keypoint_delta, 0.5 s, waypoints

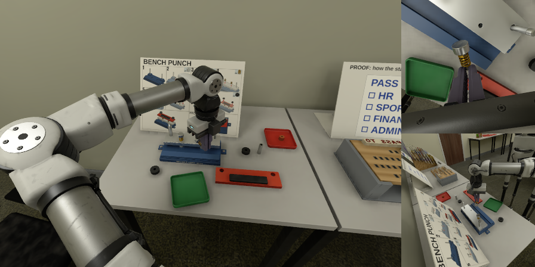R 19 426 444, 1 100 -1, 76 0 65, 4. Base. Head 5 40. Camera 516, 0 64 77, 100 0 0

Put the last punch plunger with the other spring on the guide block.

R483505562504501501494501499 B500500500 E500500
